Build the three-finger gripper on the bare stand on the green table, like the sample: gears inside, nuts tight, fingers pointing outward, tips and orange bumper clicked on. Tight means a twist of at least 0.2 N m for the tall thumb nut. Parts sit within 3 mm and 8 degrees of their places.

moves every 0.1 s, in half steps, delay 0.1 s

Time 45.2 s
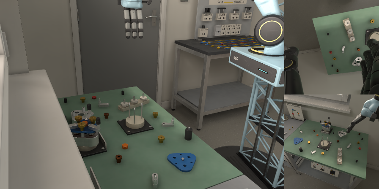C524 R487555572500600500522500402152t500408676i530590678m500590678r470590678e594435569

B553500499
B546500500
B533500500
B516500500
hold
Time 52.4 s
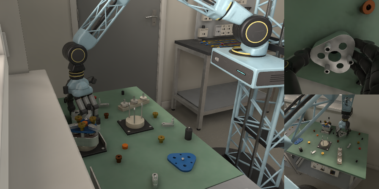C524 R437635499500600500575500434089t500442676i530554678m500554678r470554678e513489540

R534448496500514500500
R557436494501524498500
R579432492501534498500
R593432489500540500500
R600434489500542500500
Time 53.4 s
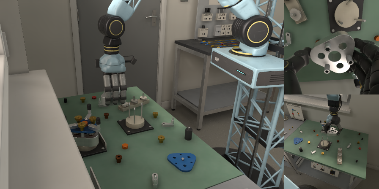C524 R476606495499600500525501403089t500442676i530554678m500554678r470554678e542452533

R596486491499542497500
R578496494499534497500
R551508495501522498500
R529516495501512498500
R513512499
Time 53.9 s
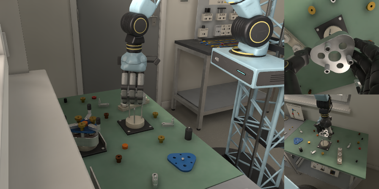C524 R496605493499600501495501400089t500442676i530554678m500554678r470554678e555442527

R504502501
R499496502498500499500
R500496500
hold
hold
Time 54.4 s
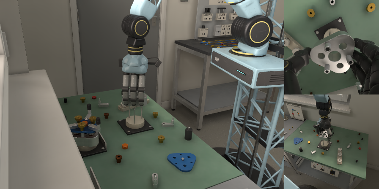C524 R497607493500600500493500400089t500442676i530554678m500554678r470554678e554442526

R501500498
R501504498500502500500
R501508498
R500508500
R502508501
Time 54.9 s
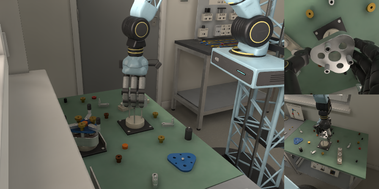C524 R498608493500600500493500400089t500442676i530554678m500554678r470554678e553443525

R502508501
R502508501
R499508502
R499508502
R500508500
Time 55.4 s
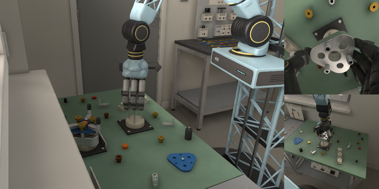C524 R497612493500600500493500400089t500442676i530554678m500554678r470554678e551445525

R500508500
R500508500
R500508500
R500508500
R500508500
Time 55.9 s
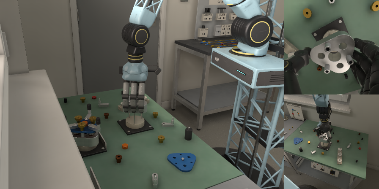C524 R497615493500600500493500400089t500442676i530554678m500554678r470554678e549447524

R500508500
R500508500
R500508500
R500508500
R500508500
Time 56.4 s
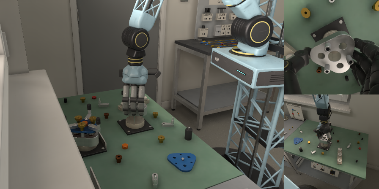C524 R497618493500600500493500400089t500442676i530554678m500554678r470554678e547448523

R502508501
R502508501
R500510500
R500510500
R500508500
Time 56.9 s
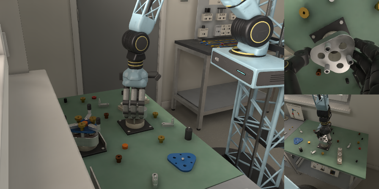C524 R497621493501600500493500400089t500442676i530554678m500554678r470554678e545450522

R502506501
R500508500
R500508500
R500508500
R502508501
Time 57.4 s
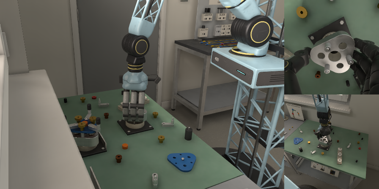C524 R497624493500600500493500400089t500442676i530554678m500554678r470554678e543452521

R500508500
R500508500
R500508500
R500508500
R500504500
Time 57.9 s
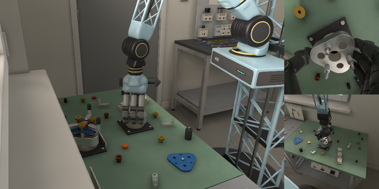C524 R497627493500600500493500400089t500442676i530554678m500554678r470554678e541454520

hold
hold
R502504501t500525498i500489499r500489499
Rt500521499i500495500m500487500r500495500
Rt500505505i500516502m500503504r500516502
Rt500481504i500547494m500516503r500548494
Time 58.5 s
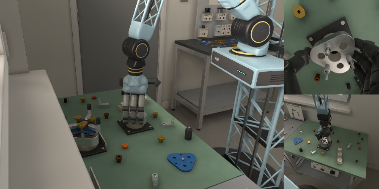C524 R497627493500600500493500400089t500442676i530555678m500555678r470555678e541454520

Rt500468501i500560484m500531500r500561484
Rt500467497m500526498r500546482
Ri500522487m500517497
Ri500513490m500508498r500511490
Rt500496498r500511490
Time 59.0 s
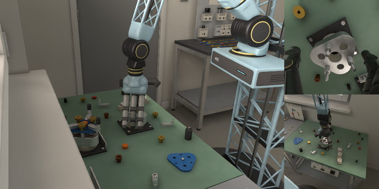C524 R498628493500600500493500400152t500410677i530617663m500586679r470615665e540455520

Rt500499499i500506495m500501499r500510492
R500494500t500503499m500495500
R500490500t500507500m500492500
R500482500t500509500m500490500
R500476500t500510499m500490499
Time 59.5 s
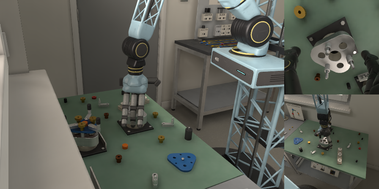C524 R498627493500600500493500400146t500414676i530624657m500583679r470624657e541454520

R500466500t500509499m500490499
R500460500t500508500m500490500
R500456500t500507500m500490500
R498452499t500507500m500489500
R499454497500500500500t500507500m500488500
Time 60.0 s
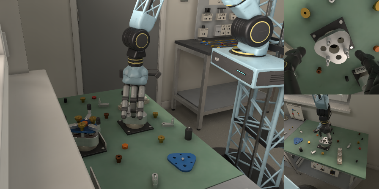C524 R498617493500600500493500400117t500426676i530625657m500566678r470625657e547449523

R499458497t500508499m500488500
R500466493t500508499m500488500
R497472486t500508500m500489500
R495482478t500509500m500489500
R494490470t500509500m500489500
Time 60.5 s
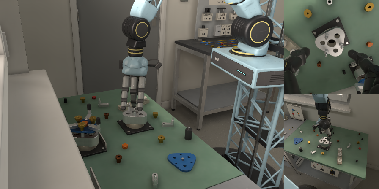C524 R497608491500600500492500400089t500437676i530625657m500549678r470625657e553443525

R492496461t500510500m500488500
R492498454t500510500m500488500
R489500450t500509500m500488500
R490502446t500510500m500490500
R488502445t500511500m500495500
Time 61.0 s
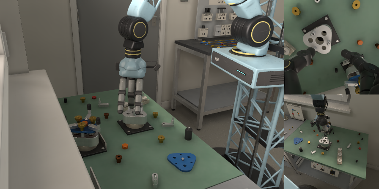C524 R495607480500600500492500400058t500450676i530625657m500532678r470625657e552445520

R491502444t500512500m500496500
R490502446t500512500m500498500
R490504446t500512500
R488506445t500502499m500496499
R488510445t500509497i500496504m500485495r500497503
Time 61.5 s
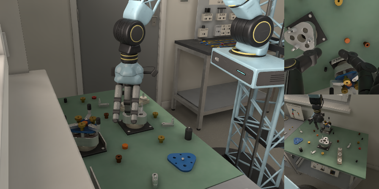C524 R492607465500600500492500400037t500466676i530625657m500526678r470625657e550449512

R491516449t500502500i500501500m500501500r500500499
R491520449t500504501r500500499
R491526451t500500501m500507502
R491528451t500507498i500498501m500488496r500498502
R492528454t500501500i500501499m500501501r500501500
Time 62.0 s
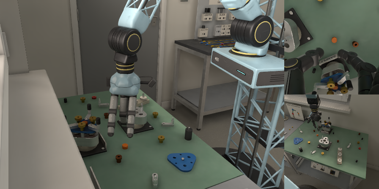C524 R490613452500600501492501400032t500470676i530624658m500525677r470624657e546455504

R490528453t500501500
R490528453t500499501
R491528451
R492528454499498502500
R492528457m500501500
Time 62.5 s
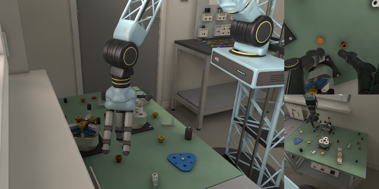C524 R487620439500600501493501400031t500471676i530623658m500526678r470625657e541463495

R492526461
R494526470
R497524479
R497522486
R498516492
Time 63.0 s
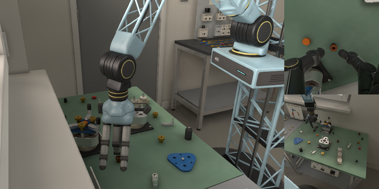C524 R486627431500600500493500400032t500471676i530623658m500526678r470625657e538471488

R499512494500500500500
R499506497
hold
hold
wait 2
R500506500
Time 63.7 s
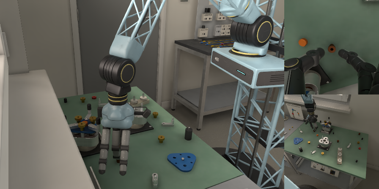C524 R485629430500600500493500400032t500471676i530623658m500526678r470625657e537473486

R500514500
R497524501
R497528501
R500522500
R502512501
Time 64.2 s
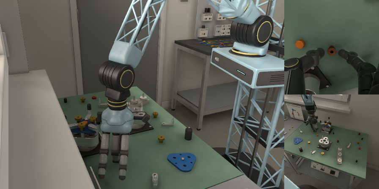C524 R485634430500600500493501400032t500471676i530623658m500526678r470625657e536476485

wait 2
R500500500
hold
Rt500501500m500497500
Rt500504500m500494500
hold
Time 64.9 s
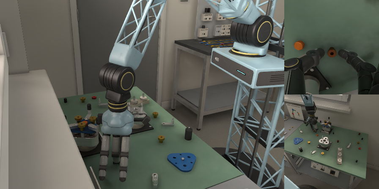C524 R485635430500600500493500400030t500472676i530623658m500525678r470625657e535477485

Rt500504500m500494499
Rt500504500m500494499
Rt500504500m500494500
Rt500499500m500499500
Rt500506498i500499500m500490496r500498501
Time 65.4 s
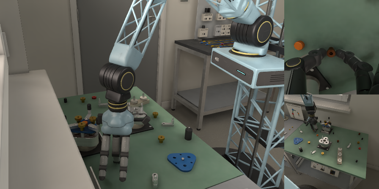C524 R485635430500600500493500400019t500476676i530623658m500519679r470625657e535477485

R500500500t500513495i500496503m500479490r500495505
Rt500519492i500493506m500473486r500493506
Rt500518493i500493505m500474488r500492506
Rt500518493i500495504m500474488r500492506
Ri500495503r500492506
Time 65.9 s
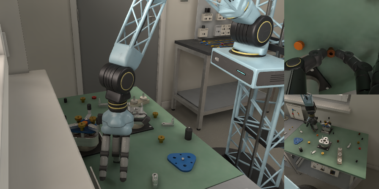C524 R485635430500600500493500400016t500478675i530613667m500517677r470616664e535477485

Ri500494504r500492505
Rr500492505
R500496500i500494504r500492505
R501484506r500492505
R503468514r500492504
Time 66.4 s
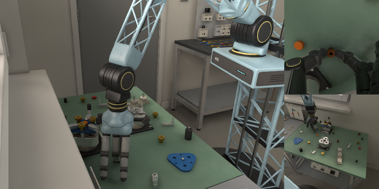C524 R485635430500600500493500400016t500478675i530605672m500517677r470605672e535477485

R508454539
R514450564i500501499
R515448586498502499500r500496501
R517448595i500500499
R518448600i500497501
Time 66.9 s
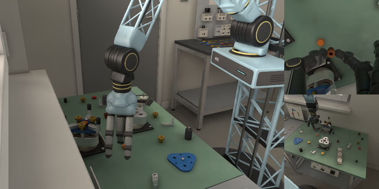C524 R488623444500600499493499400016t500478675i530604672m500517677r470596676e539466494

R519448599i500496502
R519450599498500499500i500494503
R518450600
R519454603
R519462603i500497501
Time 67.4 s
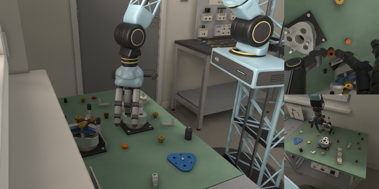C524 R493610470499600498493498400016t500478675i530597675m500517677r470594676e548450514

R519484603499502497500
R519510603
R517538587
R512552565
R507550538
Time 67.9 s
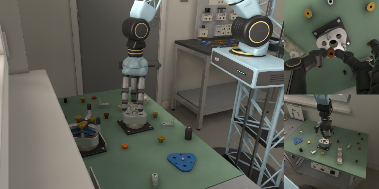C524 R498611495500600497492497400016t500478675i530595676m500517677r470594676e552444529

R504538519
R501518506
R502506501
hold
hold
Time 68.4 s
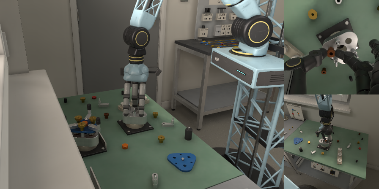C524 R498618499501600498492498400016t500478675i530595676m500517677r470594676e547448529

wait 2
R498500499
R497502501
R497504501
R497508501
R500510500
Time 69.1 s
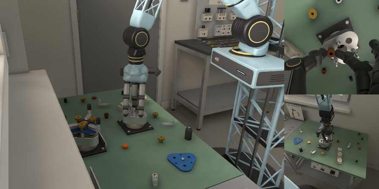C524 R498618499501600498492498400016t500478675i530595676m500517677r470594676e546448529

R500512500
R500500500
hold
hold
hold
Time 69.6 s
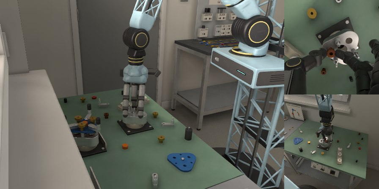C524 R498619498501600498492498400016t500478675i530595676m500517677r470594676e546449529

hold
hold
R500494500
R500490500
R500490500
hold
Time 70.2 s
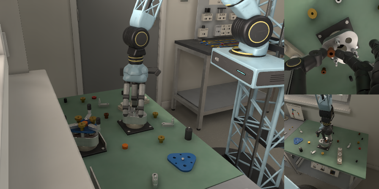C524 R498618498501600498492498400016t500478675i530595676m500517677r470594676e546448529

hold
hold
R500500500498500499500
R500502500499500497500
R502504501501500496500
R502508501
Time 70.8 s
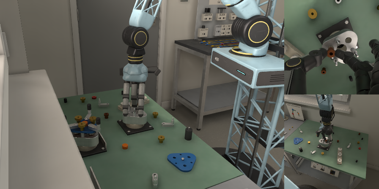C524 R498618498502600497492498400016t500478675i530595676m500517677r470594676e546448530

R502512501
R500512500
R500510500
hold
R500500500
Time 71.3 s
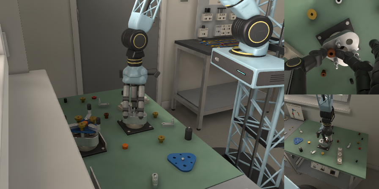C524 R498620499503600498492498400015t500478675i530595676m500517677r470594676e544450530

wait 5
Rt500514495m500478491
Rt500505498m500491497
Rt500499500m500499500
Rm500500499
Rt500499500m500500499
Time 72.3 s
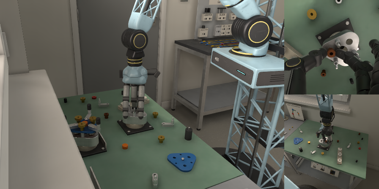C524 R498620498503600498492498400018t500477675i530595676m500519678r470594676e544450530

Rt500499500m500500499
Rt500497500i500504498m500503500r500504498
Rt500496500m500503500
Rt500496500
Rt500498501i500513493m500503500r500512494
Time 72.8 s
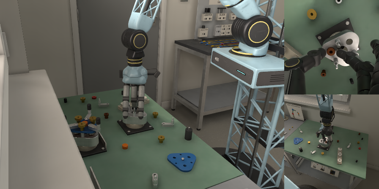C524 R498620498503600498492498400025t500474675i530598675m500522678r470597674e544450530

Ri500516490r500515492
Ri500516490r500519488
Ri500513491r500513491
Ri500509494r500510493
Ri500506495m500501501r500506496
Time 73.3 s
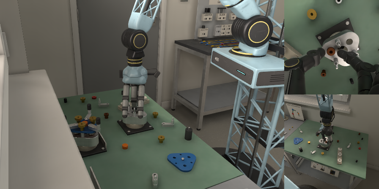C524 R498620499503600498492498400028t500473676i530618662m500524678r470618662e544450530

R500498500m500502501
R500486500i500501499
R499470502
R491452503500508500500i500501499r500501499
R478444505500516500500i500501499
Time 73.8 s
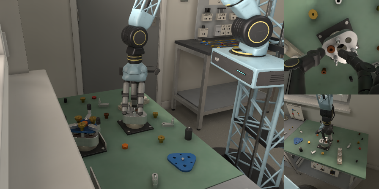C524 R498616499503600498492498400029t500473676i530622659m500525678r470622659e546448530

R463454509502528501500i500502498m500500499r500502498
R448478514502538501500r500503497
R434514517502550501500
R422542521502558501500r500504496
R414558523502562501500
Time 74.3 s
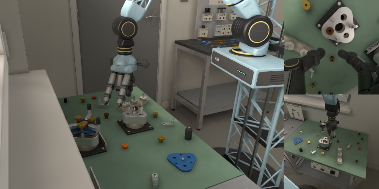C524 R485611502501600498459499409029t500473676i530624657m500525678r470622660e548447530

R413562524503564502500i500501500
R424560522503558502500
R439554517503546502500
R460544510502530501500
R480534506501516503500
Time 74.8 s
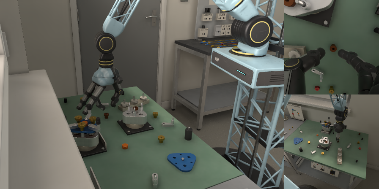C524 R466626507501600500421501439029t500473676i530625657m500525678r470622659e533462523

R492520502
hold
hold
R502500501500500500500
hold
R502506501
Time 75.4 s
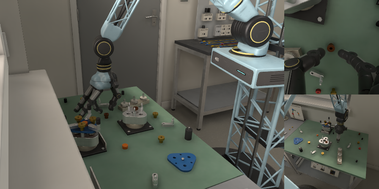C524 R464629508500600500418500443029t500473676i530625657m500525678r470622659e530466522

R504512501
R504522501
R503528499
R500524500
R500512500
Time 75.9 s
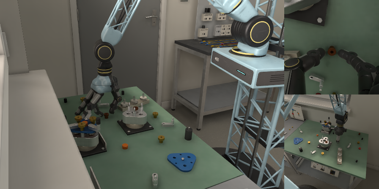C524 R465634508500600500418500443029t500473676i530625657m500525678r470622659e528468522

hold
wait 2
Rt500503500m500498500r500503497
Rt500505500m500496500
hold
Rt500505500m500496500
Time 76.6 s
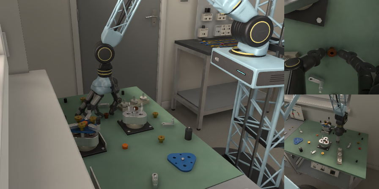C524 R465635508500600500418500443026t500475676i530625657m500524677r470621660e527469521

Rt500505500m500496500
hold
Rt500505498i500498502m500492497r500502498
Rt500511495i500494505m500482492r500499501
Rt500518492i500493506m500472487r500495504
